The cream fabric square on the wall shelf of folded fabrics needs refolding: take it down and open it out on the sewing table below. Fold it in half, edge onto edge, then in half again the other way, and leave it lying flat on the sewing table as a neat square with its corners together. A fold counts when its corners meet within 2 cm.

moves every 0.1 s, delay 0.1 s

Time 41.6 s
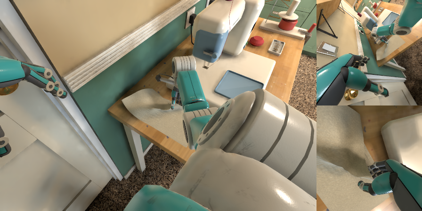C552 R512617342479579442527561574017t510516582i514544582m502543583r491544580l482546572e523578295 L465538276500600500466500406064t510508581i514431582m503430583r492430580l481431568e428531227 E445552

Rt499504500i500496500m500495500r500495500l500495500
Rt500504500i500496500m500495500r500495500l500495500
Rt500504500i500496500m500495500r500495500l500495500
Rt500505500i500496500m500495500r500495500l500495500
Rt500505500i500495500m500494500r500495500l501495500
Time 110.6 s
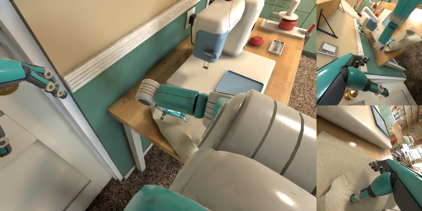C552 R512620331501600500600499508063t510492581i514570582m502570583r492570580l481568567e534571301 L465538276500600500466500406064t510508581i514431582m503430583r492430580l481431568e428531227 E445552

R500508498500502500500
R500505499
R500501500500498500500
R499500502500495500500
R498500504500493500500m501499500
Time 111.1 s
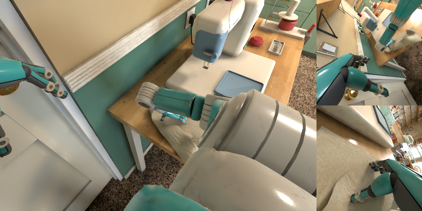C552 R511623332502600500600498508063t510492581i514570582m502571583r492570580l481568567e532572300 L465538277500600500466500406064t510508581i514431582m503430583r492430580l481431568e428531228 E445552

R497500505500491500500t501501500
R496500507501489500500
R495500508501487500500
R495500508500486500500
R496499507500486500500
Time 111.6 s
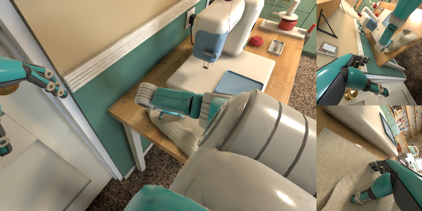C552 R509623335502600500596498526063t509492581i514570582m502570582r492570580l481568567e532571302 L465538277500600500466500406064t510508581i514431582m503430583r492430580l481431568e428531228 E445552

R496499507500486500500t503501500
R496500508500486500500
R495500508501486500500m501498500
R495499507501487500500
R496499508500487500500t501501501m502498501
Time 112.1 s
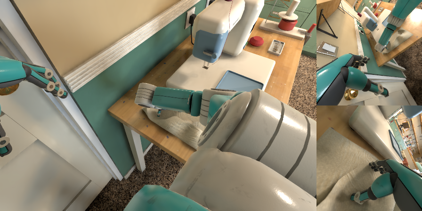C552 R507623340502600501588498547063t511493581i514570582m502570582r492570580l481568567e532570303 L465538277500600500466500406064t510508581i514431582m503430583r492430580l481431568e428531228 E445552

R496500508500486500500t501502501
R496500507500486501500t501503501m501500501
R495500507500487501500t501504500
R496500508500487500500t500503500
R496500507500488500500m501500500
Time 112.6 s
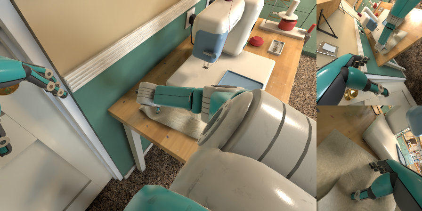C552 R504623345501600501573499569063t511495581i514570582m503570583r492570580l481568567e532568304 L465538277500600500466500406064t510508581i514431582m503430583r492430580l481431568e428531228 E445552

R497500505500490500500
Rt499500500
hold
hold
R500497499497500503500t500501500
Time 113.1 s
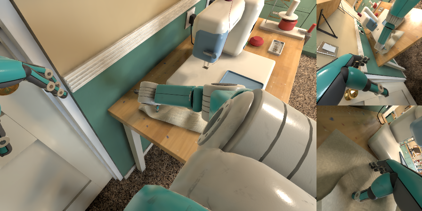C552 R503623347501600501564498576063t510495581i514570582m503570583r492570580l481568567e532568305 L465538277500600500466500406064t510508581i514431582m503430583r492430580l481431568e428531228 E445552

R500495500494500506500
R498496500495499505500t500498500
R496498499t500497500m499500500
R494499499500498500500t500497500
R492499500500497500500
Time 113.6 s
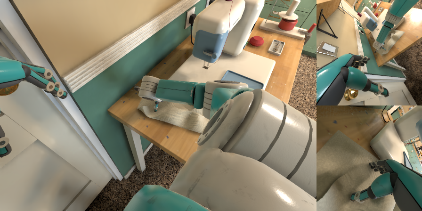C552 R502622347496600495563507577063t510494581i514570582m504570583r492570580l481568567e533566305 L465538276500600500466500406064t510508581i514431582m503430583r492430580l481431568e428531227 E445552

R490499501500496500500
R489499501500496500500
R490498501501496500500
R493499500501497500500
hold
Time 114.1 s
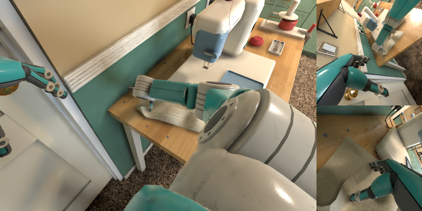C552 R496622348496600495558506581063t510492581i514570582m503570583r492570580l481568567e529567305 L465538276500600500466500406064t510508581i514431582m503430583r492430580l481431568e428531227 E445552

R499499499
hold
hold
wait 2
R502498498
hold
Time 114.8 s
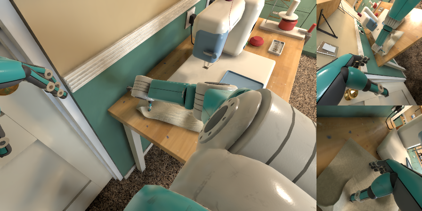C552 R496622348496600495557506582063t510492581i514570582m503570583r492570580l481568567e528568305 L465538276500600500466500406064t510508581i514431582m503430583r492430580l481431568e428531227 E445552

hold
hold
R505492497501497499500e507493504
R511486496503493498500
R518487491503490498500
R522493486503488499500
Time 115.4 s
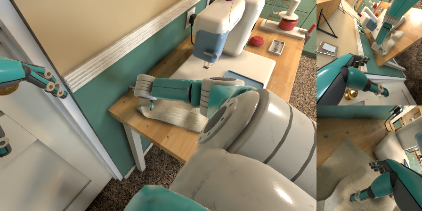C552 R498619348498600497553504584063t510492581i514570582m503570583r492570580l481568567e533565307 L465538276500600500466500406064t510508581i514431582m503430583r492430580l481431568e428531227 E445552

R523497483503487499500
R521500484502488499500
R513505489501493499500
R505509495
R501511498
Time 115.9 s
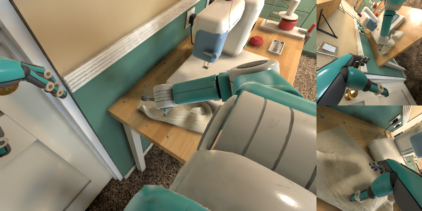C552 R508618342500600501536499593063t510492581i514570582m503570583r492570580l481568567e545556307 L465538276500600500466500406064t510508581i514431582m503430583r492430580l481431568e428531227 E445552

R500511498501500500500
R500507498
R500502497500501500500
R500500495500503500500
R499500492500505500500
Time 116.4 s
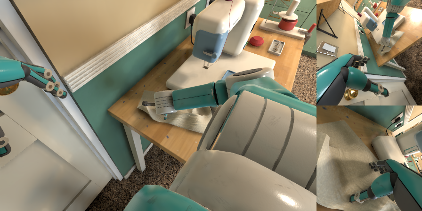C552 R508623341500600501536499593063t510492581i514570582m503570583r492570580l481568567e544560305 L465538276500600500466500406064t510508581i514431582m503430583r492430580l481431568e428531227 E445552

R498500489500507500500
R498499487501508500500
R498499486501508500500
R499500486500509499500
R500500486500509500500
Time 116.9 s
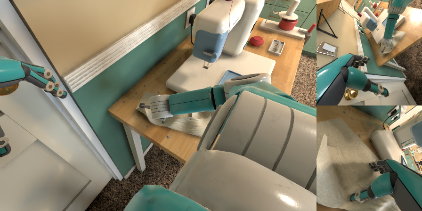C552 R507622336500600502547498588063t510493581i514570582m503570583r492570580l481568567e543562304 L464538276500600500466500406064t510508581i514431582m503430583r492430580l481431568e428531227 E445552

R500499486500509500500
R500499485500509500500
R501499485500508500500
R502499485500508500500
R502499486500509500500
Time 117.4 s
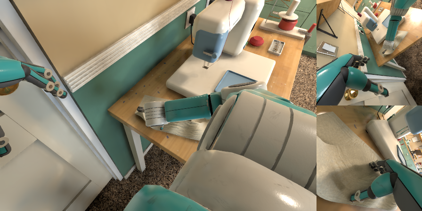C552 R507623329501600501561498580063t510493581i514570582m503570583r492570580l481568567e542565302 L465538276500600500466500406064t510508581i514431582m503430583r492430580l481431568e428531227 E445552

R501500486500509500500
R502500486500508500500
R503499485500508500500
R503499485500508500500
R503500485500508500500
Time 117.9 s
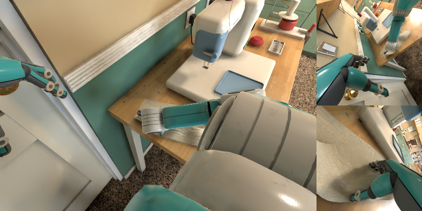C552 R508623322501600501572499569063t510493581i514570582m503570583r492570580l481568567e542568300 L465538277500600500466500406064t510508581i514431582m503430583r492430580l481431568e428531227 E445552

R502500486500507500500
R502499491500505500500
hold
hold
hold
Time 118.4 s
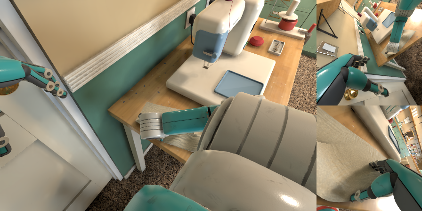C552 R509623317501600501579499561063t510493581i514570582m503570583r492570580l481568567e542570298 L465538277500600500466500406064t510508581i514431582m503430583r492430580l481431568e428531228 E445552

hold
hold
R500500499
hold
R500500499
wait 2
R500489499500497501500
R499479499499494502500e506485510
R498477501497491503500
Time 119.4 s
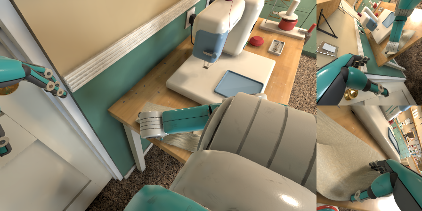C552 R509620317500600501577500564063t510492581i514570582m503570583r492570580l481568567e543569298 L465538277500600500466500406064t510508581i514431582m503430583r492430580l481431568e428531228 E445552

R496482503495488504500
R493487504494485504500
R492490505494483504500
R492491506494483505500
R491491506494483505500
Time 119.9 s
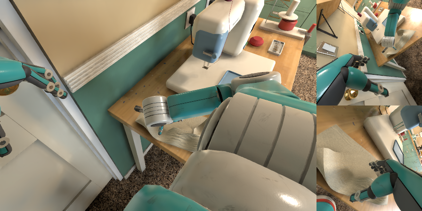C552 R505613320494599490558511580063t510492581i514570582m503570583r492570580l481568567e546560304 L464538277500600500466500406064t510508581i514431582m503430583r492430580l481431568e428531227 E445552

R491492506493483504500
R491493506493482504500
R491494507493483503500
R491495507492483501500
R491497506492483500500
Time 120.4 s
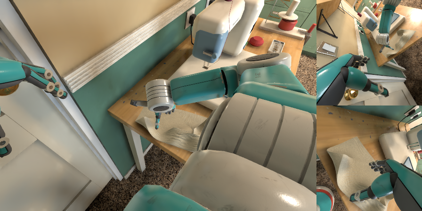C552 R500609323493597477533524591063t510492581i514570582m503570583r492570580l481568567e547553307 L464538277500600500466500406064t510508581i514431582m503430583r492430580l481431568e428531227 E445552

R490498506492483500500
R490498506492483500500
R490497506492483500500
R491497506492483500500
R490498506492483500500
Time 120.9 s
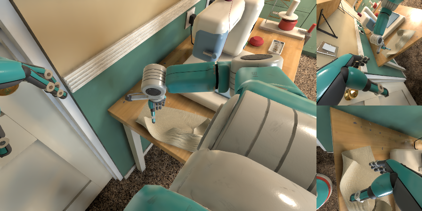C552 R495608327504592460501540592063t510492581i514570582m503570583r492570580l481568567e544554308 L464538276500600500466500406064t510508581i514431582m503430583r492430580l481431568e428531227 E445552

R490498506492483501500
R490498506492483500500
R491498506492483500500
R491497505492484500500
R494498502495490500500
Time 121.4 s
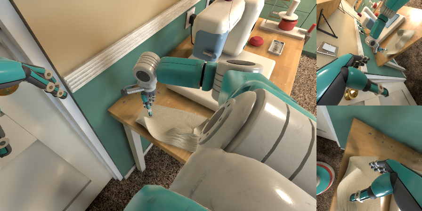C552 R490607331517585450474553581063t510492581i514570582m503570583r492570580l481568567e537558309 L465538276500600500466500406064t510508581i514431582m503430583r492430580l481431568e428531227 E445552

hold
R501499499500499500500
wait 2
Rl501498501
Rr500499500
Ri501500500r500486501l500496503
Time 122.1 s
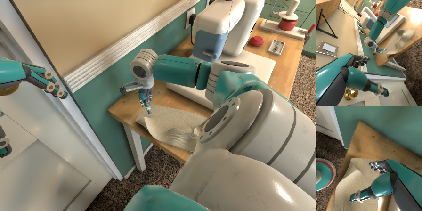C552 R489607331521583448469556577063t510492581i514570582m503570583r492570580l482567568e534559310 L465538276500600500466500406064t510508581i514431582m503430583r492430580l481431568e428531227 E445552

Rm501500500r500465491l502477503
Ri502500500r501461474l504461490
Rm501500500r502474465l504465471
Rr501491474l502482471
Rl501498482
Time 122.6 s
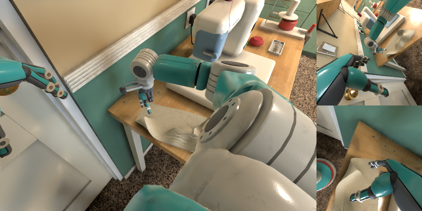C552 R489607331521583448469556577063t510492581i516570582m504570583r493527551l486525551e534559310 L465538276500600500466500406064t510508581i514431582m503430583r492430580l481431568e428531227 E445552

Rr500500496
R500500498t500507501i500494501m500494500l500501497
R499504498498500499500t500508501i500492501m500488500l500500499
R497507498496500498500t500507501
R495509498496500498500t500506500i500495500m500495500
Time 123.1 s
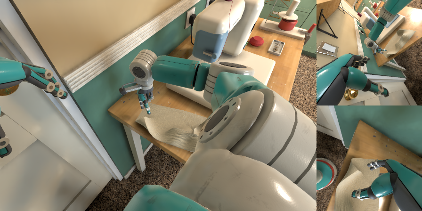C552 R488608331522582447469558576053t510499582i516563583m504561583r493527544l486526540e533559310 L465538276500600500466500406064t510508581i514431582m503430583r492430580l481431568e428531227 E445552

R494510498496500498500i500496500m500498500
R495510498495500498500t500505500i500498500m500497500l500500499
R496509497495500498500t500501500i500498500m500499500
R498508497497500499500
R500507496
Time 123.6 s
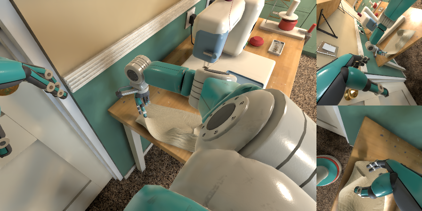C552 R486614331525576440472565571043t510504582i516559583m504557583r493527544l486526539e526563309 L465538276500600500466500406064t510508581i514431582m503430583r492430580l481431568e428531227 E445552

R501507496l500500501
R502506496
hold
hold
hold
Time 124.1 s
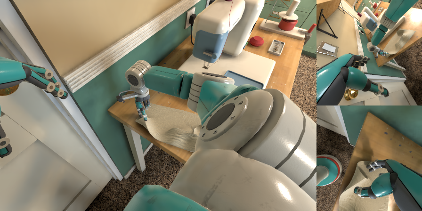C552 R486617330524576440471565570044t510504582i516558583m504557583r493527544l486526540e526564308 L465538276500600500466500406064t510508581i514431582m503430583r492430580l481431568e428531227 E445552

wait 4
R503501494
R506502489
R507502486
R507501486
R508500487
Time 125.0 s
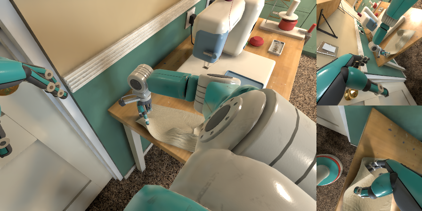C552 R488618326524576440471565570044t510504582i516558583m504557583r493527544l486526540e529565308 L465538276500600500466500406064t510508581i514431582m503430583r492430580l481431568e428531227 E445552

R508499489
R510499495
R511499500
R512499503
R512499503
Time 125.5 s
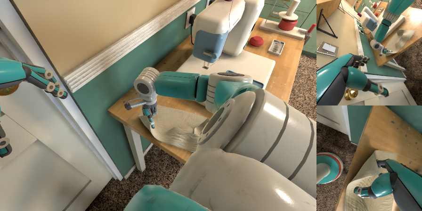C552 R493618324524576440471565570044t510504582i516558583m504557583r493527544l486526540e534563307 L465538276500600500466500406064t510508581i514431582m503430583r492430580l481431568e428531227 E445552

R513499503
R513499502
R512499502
R512499503
hold
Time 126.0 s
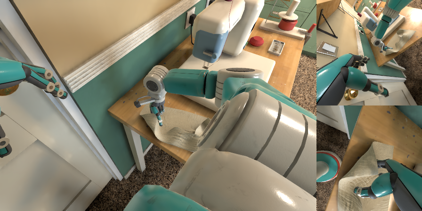C552 R499618326524576440471565570044t510504582i516558583m504557583r493527544l486526540e538560307 L465538276500600500466500406064t510508581i514431582m503430583r492430580l481431568e428531227 E445552

R503499499
hold
hold
R500499500t500505500i500495500m500495500
R500500501
R500500501i500495500m500495500
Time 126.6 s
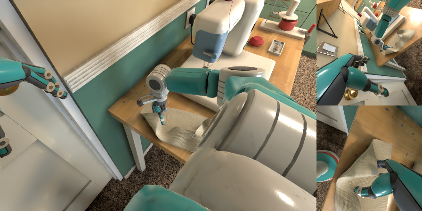C552 R500618327524576440472565570039t510506582i516555583m504555583r493527544l486526540e539560307 L465538276500600500466500406064t510508581i514431582m503430583r492430580l481431568e428531227 E445552

R499500501t499504500i500495500m500495500
R499500502t499504500i500495500m500495500
R500499502t500504500i500495500m500495500
R499499501t500504500i500494500m500495500
R499500501t500504500i500494500m500495500
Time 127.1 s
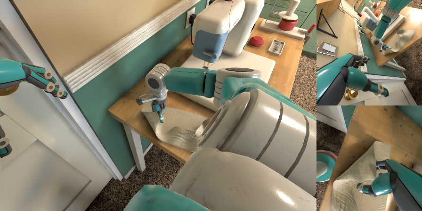C552 R500618328524576440472565570027t510512582i516548583m504548583r493527544l486526540e538560308 L465538276500600500466500406064t510508581i514431582m503430583r492430580l481431568e428531227 E445552

R499500501t500505500i500494500m500495500
R500499501t500505500i500494500m500495500
R500499502t500505500i500494500m500495500
R499500502t500505500i500494500m500495500
Rt500505500i500494500m500494500
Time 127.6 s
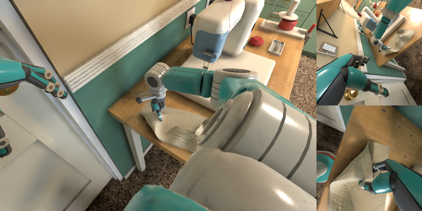C552 R499619330524576440471565570010t510519582i516538583m504539583r493527544l486526540e536561308 L465538276500600500466500406064t510508581i514431582m503430583r492430580l481431568e428531227 E445552

Rt500505500i500494499m500494500
Rt500506500i500493498m500494500
Rt500506500m500494499
Rt500506500m500495500
Rt500508499m500495499
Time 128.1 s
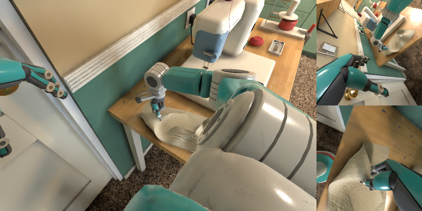C552 R499619330524576440471565570000t510524583i517531582m504533584r493527544l486526540e536561308 L465538276500600500466500406064t510508581i514431582m503430583r492430580l481431568e428531227 E445552

Ri498497499
Rt500511497i497495498m499493496l501500499
Rt500512497r500500498l501500498
R499496498501498500500
R496491499502493501500r500500498
R493487499502490502500r500500498l500500499
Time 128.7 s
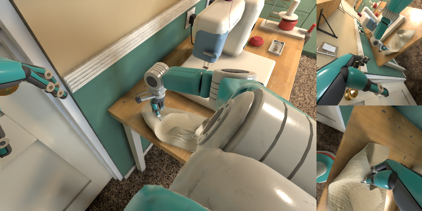C552 R499619330525576440471565570000t509524584i517531582m503532585r493527542l486526538e536561308 L465538276500600500466500406064t510508581i514431582m503430583r492430580l481431568e428531227 E445552

R491486499503489502500
R491486499503488501500r500501499
R492487499503486502500l500501499
R493488498503485503500
R493489497503485503500
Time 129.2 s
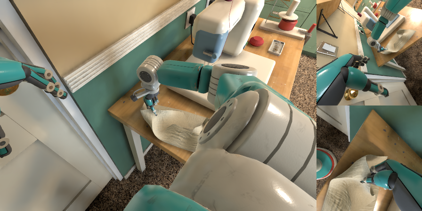C552 R495613331534579449457561566000t509524584i517531582m503532585r494527540l486526537e535559309 L465538276500600500466500406064t510508581i514431582m503430583r492430580l481431568e428531227 E445552

R494489497503485503500
R494489498503485503500
R495491498503488502500
R497495498502494501500
R500498498
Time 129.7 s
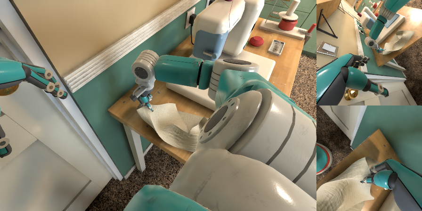C552 R491607331541584464437555555000t509524584i517531582m503532585r494527540l486527536e535557310 L465538276500600500466500406064t510508581i514431582m503430583r492430580l481431568e428531227 E445552

hold
hold
hold
R496501495500492501500
R491503491501484501500
